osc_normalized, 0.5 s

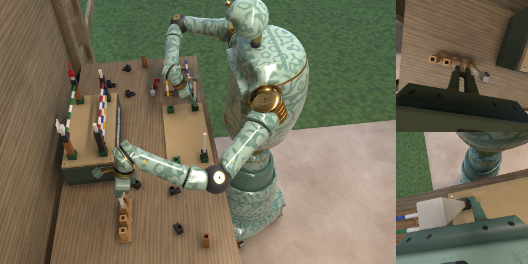R 271 -161 66, -50 0 -87, 0 100 0, 38. L 607 373 163, 27 0 -96, 0 -100 0, 11. Base. Camera 422 1055 1188, -9 -67 -74, -99 14 0

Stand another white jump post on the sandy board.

[0.113, -0.042, 0.221, 0.000, 0.001, -0.055, 0.31, 0.002, 0.004, 0.281, 0.000, 0.000, 0.000, 0.89, 0.000, 0.000, 0.000]
